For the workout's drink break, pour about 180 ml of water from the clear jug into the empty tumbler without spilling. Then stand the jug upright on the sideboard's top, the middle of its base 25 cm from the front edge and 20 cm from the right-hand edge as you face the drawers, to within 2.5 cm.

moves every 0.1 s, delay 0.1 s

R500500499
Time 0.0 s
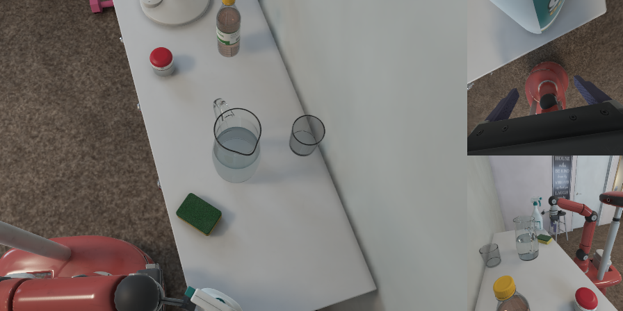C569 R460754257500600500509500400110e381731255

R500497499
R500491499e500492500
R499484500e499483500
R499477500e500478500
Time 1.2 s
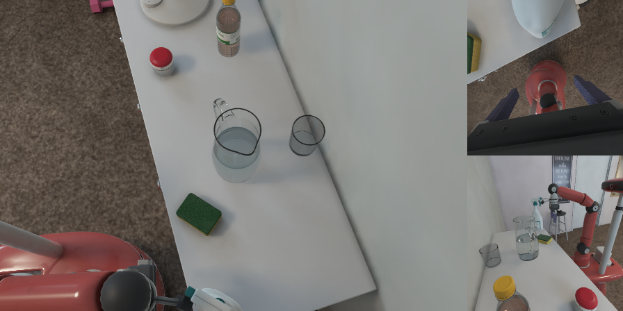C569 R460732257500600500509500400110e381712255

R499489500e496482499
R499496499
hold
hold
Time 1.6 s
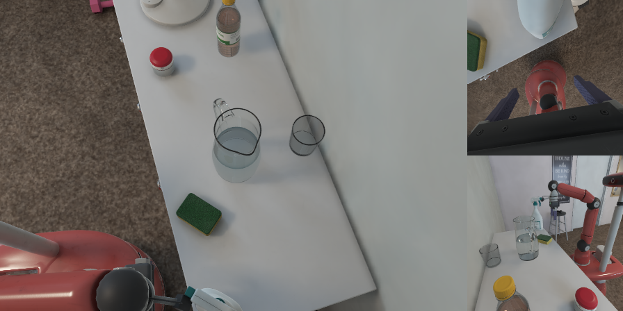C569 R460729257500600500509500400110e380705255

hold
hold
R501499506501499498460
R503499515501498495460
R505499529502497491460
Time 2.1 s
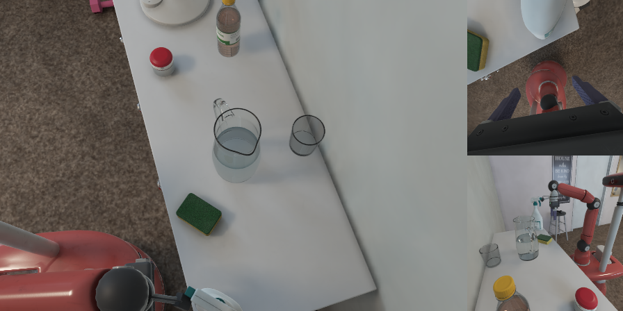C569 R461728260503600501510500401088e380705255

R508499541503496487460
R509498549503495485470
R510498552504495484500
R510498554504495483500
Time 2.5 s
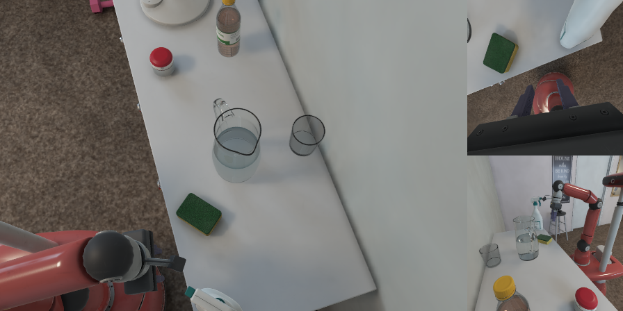C569 R464728279523597505517501401044e375706254

R510497554504495483500
R510497555504494483500
R511497554505494483500
R510497554505494482500
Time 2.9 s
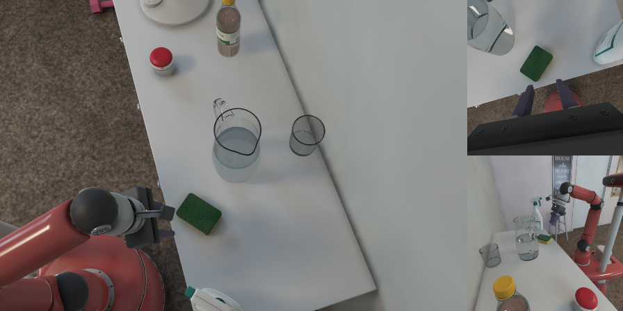C569 R469727302544589513525502403044e372707254

R510496554504495482500
R511496554504495482500
R512496554504494483500
R512496553504494483500
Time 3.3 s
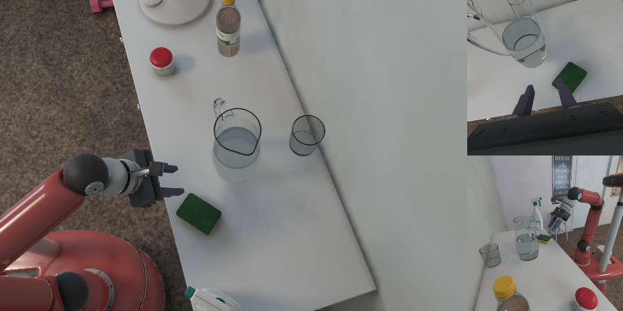C569 R472726322562576520531500405044e372706255

R513496554504494482500
R513495554505494482500
R513495552505495483500
R514496545504495485500
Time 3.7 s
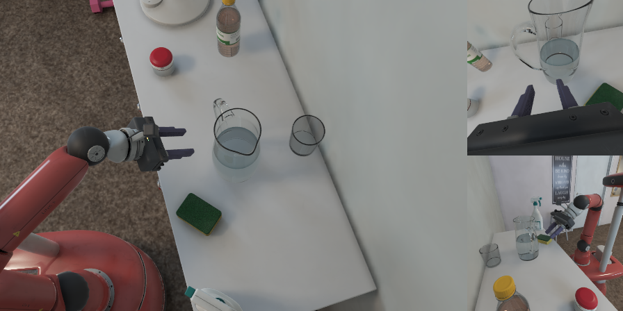C569 R478724347578555531539496408044e379705261

R514496537503496487500
R512497524502497491500
R509498513502498494500
R505498504
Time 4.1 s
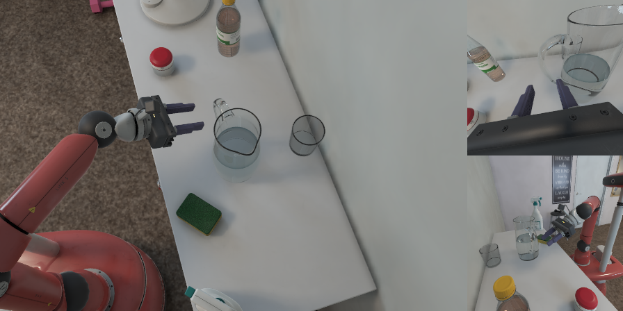C569 R482724359582544535542494410044e385705265

hold
hold
R500499499
R501499499
R504499500
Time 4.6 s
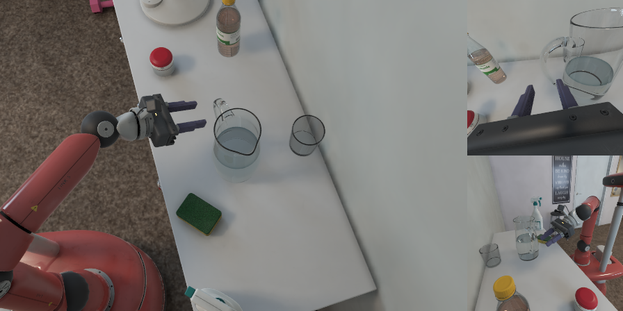C569 R483723359583542536543494410044e386705265

R508500501
R514500504
R519499507
R523500508
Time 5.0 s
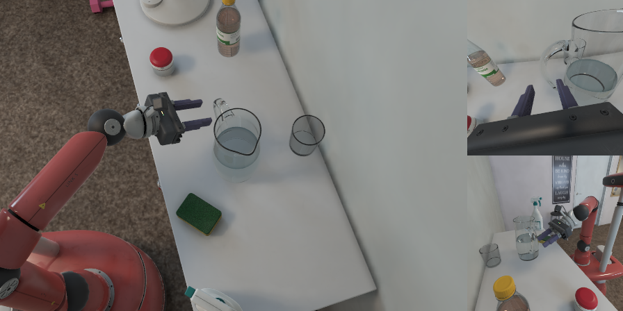C569 R489723361583543536543494410044e392705267

R523500509500501499500
R520499508
R516499507500500500500
R510499504
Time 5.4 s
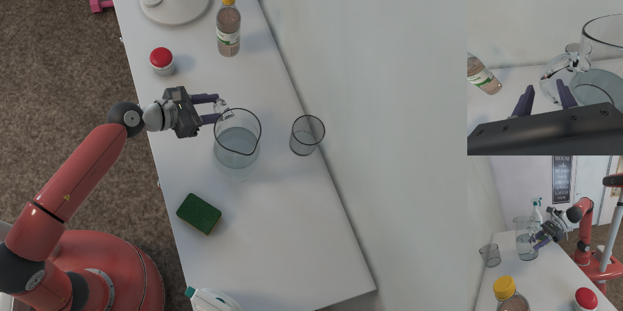C569 R497724365583542535542493409044e402706271

R505499502
R502498500
R500498499
hold
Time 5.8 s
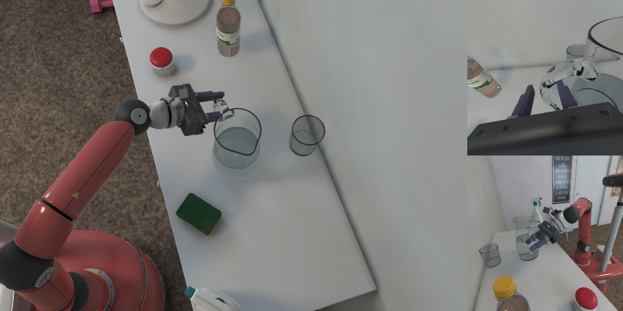C569 R499724366583543536542493410044e404706271

R499499499500500500460
R499499499500500500460
R499499499500500500460
hold
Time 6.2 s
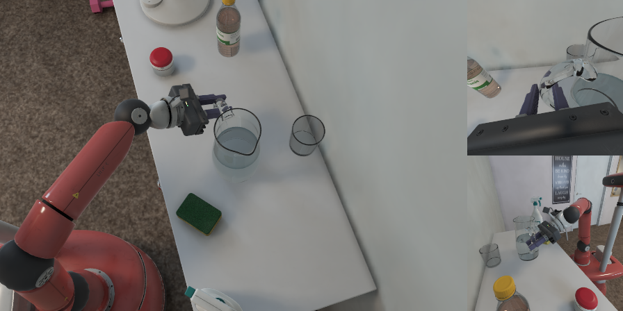C569 R499724366583543535542493410015e404706271

hold
hold
hold
hold
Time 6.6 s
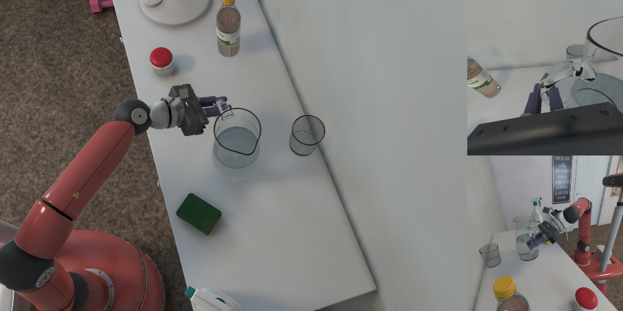C569 R499724366583543536542493410015e404706271

hold
hold
R498497498
hold
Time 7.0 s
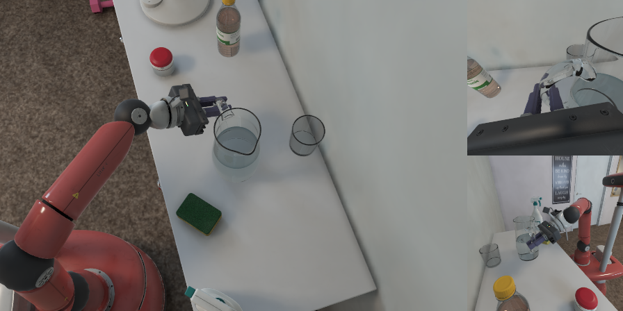C569 R499724366583543536542493410015e404706271

hold
hold
R498495499500500499500
R498493499
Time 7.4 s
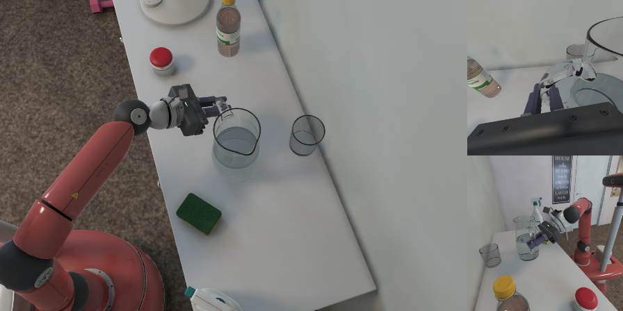C569 R499724366583543535542493410015e403706271

R498487499499500499500
R499482498497500498500
R498477497494500496500
R498475496
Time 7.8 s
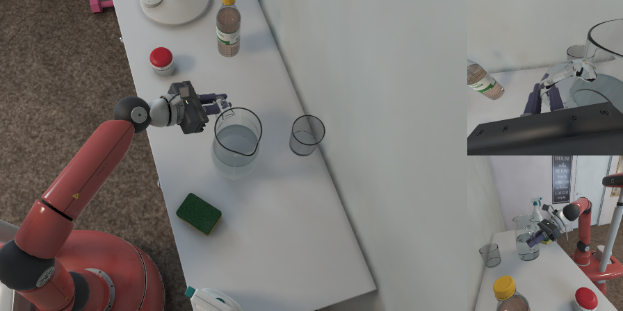C569 R499719366583543536542496409015e404706271

R498479496493499496500
R497481497494499496500
hold
hold
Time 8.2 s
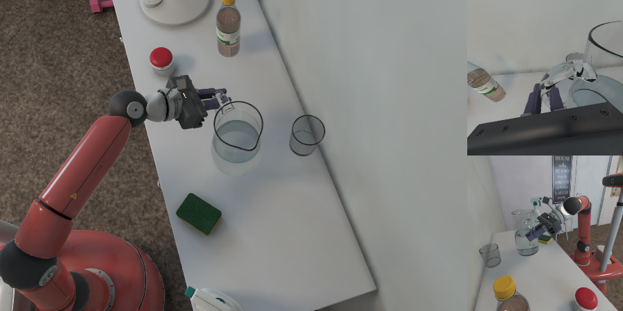C569 R499713366583542536542493410015e404706272

hold
R499496497493500497500
R499496497492500496500
R498496498492500496500
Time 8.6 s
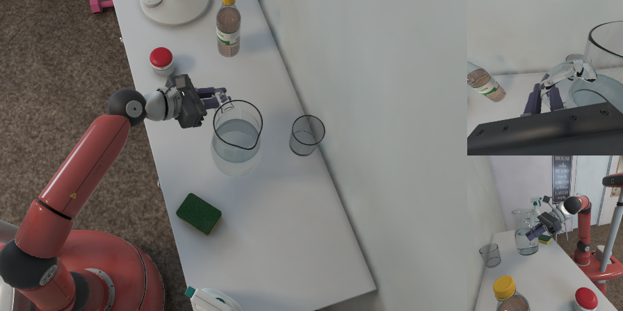C569 R499713366583543535542491410015e405706272

R498496498
hold
hold
R500495499495499496500
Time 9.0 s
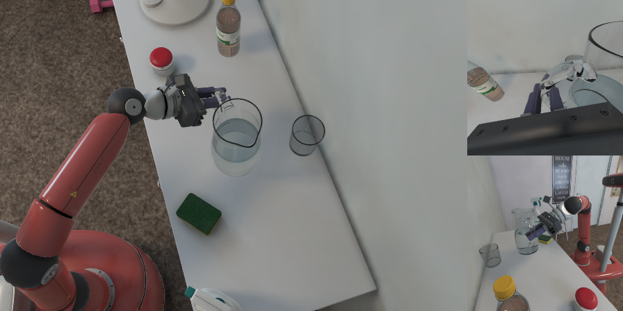C569 R499713366584543534542490410015e405706272

R501494502495497497500
R503492507497494498500
R505490510499492500500
R508489514500489501500
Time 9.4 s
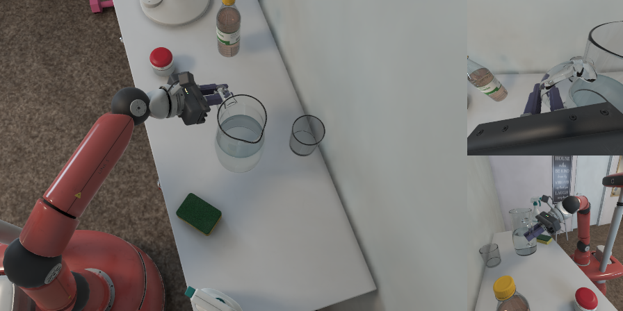C569 R501712369580543542549493413015e408707273

R509490517502487502500
R510491517504486503500
R509491517505486504500
R508488515505487505500
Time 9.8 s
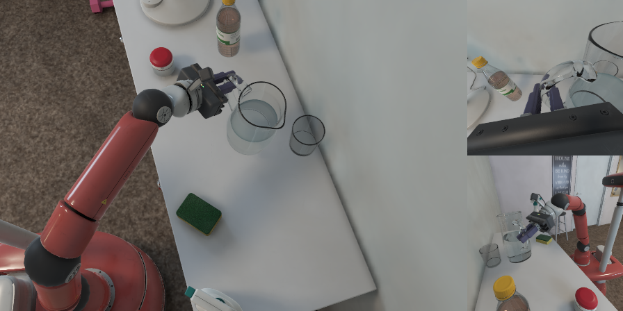C569 R505710378566544561565507424015e418709273

R508485514505488506500
R506481511506489507500
R506480509507490507500
R504480505508492508500
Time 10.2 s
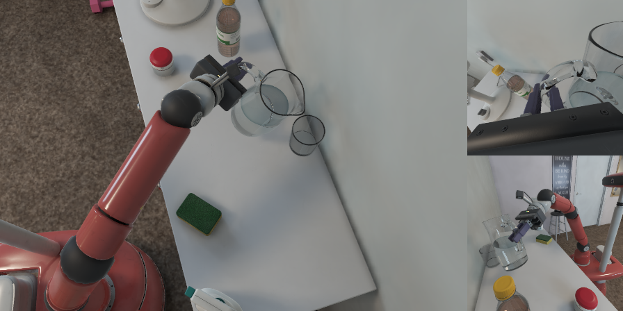C569 R509705384548544576574527438015e433716275

R504483501508494509500
R502486497508495510500
R502490496508496510500
R502493495507498509500
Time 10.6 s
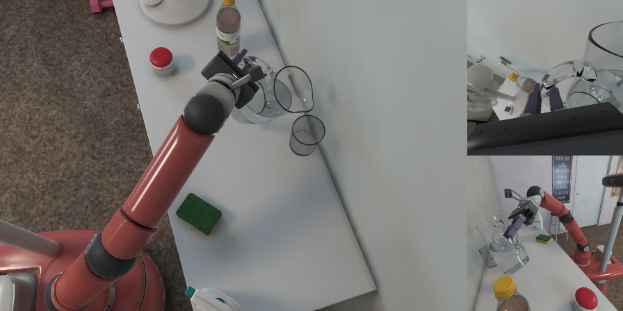C569 R511701384533541585571548449015e441721277

R501496494506499508500
R500497494505499507500
R500497494505499507500
R500498495504499506500
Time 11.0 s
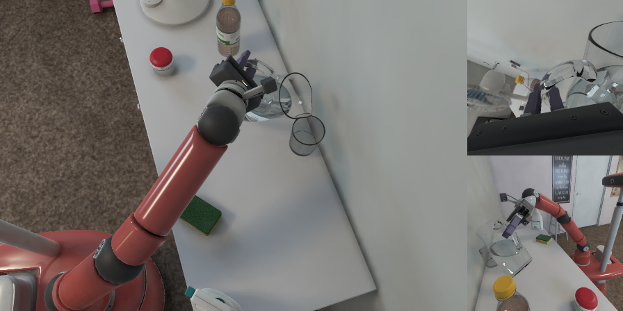C569 R512701383526537589564563455015e444722275

R500498495503499505500
R500497495502500503500
R500496495502500502500
R499496496503500502500
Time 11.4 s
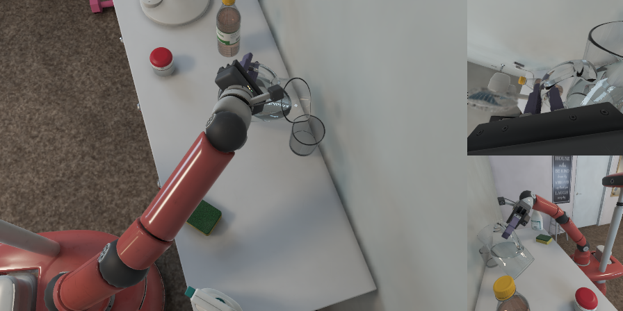C569 R513702382523534591560569459015e446723273

R499497497503500502500
hold
hold
R498496497501500499500
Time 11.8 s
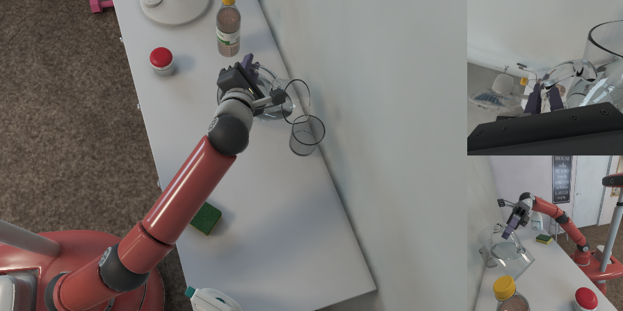C569 R513702382522532592558572461015e446723271

hold
hold
hold
hold
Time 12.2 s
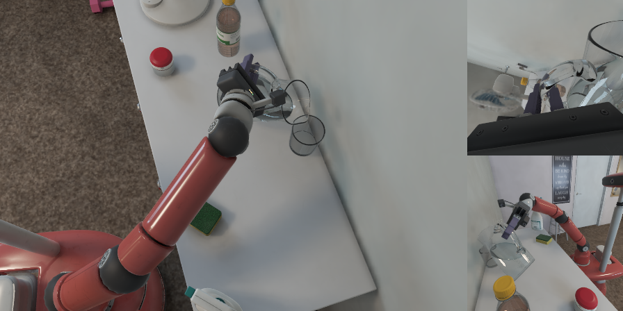C569 R513702382522531592558572462015e446723270

R498495497
R498495497501500500500
hold
hold
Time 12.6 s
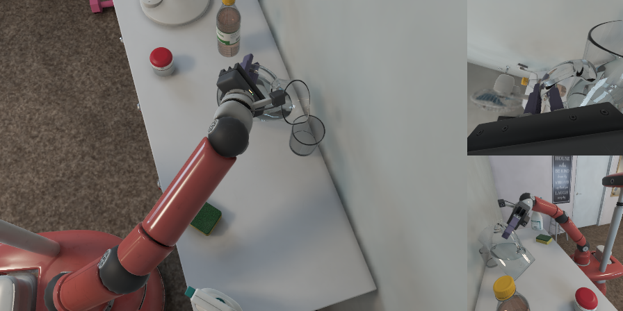C569 R513702382522530593557573463015e446723270

hold
R498496497
hold
hold
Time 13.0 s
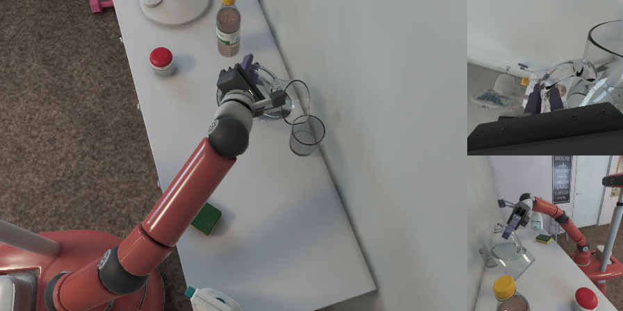C569 R513702382522530593557573462015e446723270

hold
R499496498501500500500
R500496497502500501500
R501496496502500503500
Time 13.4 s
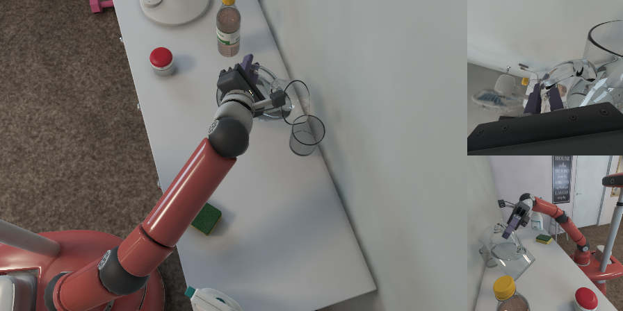C569 R513702382522529593556574464015e446723269

R501496496502500504500
R501496496503500504500
R502496496504500504500
R502496496504500505500
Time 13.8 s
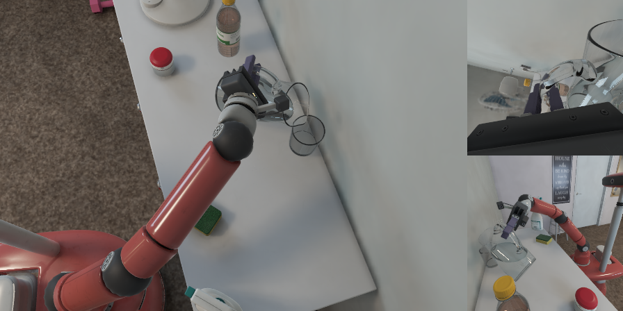C569 R514702381520527594551579467015e448724269

R502496496503500505500
R501495496503500504500
R501494496503500503500
R500494497502500502500
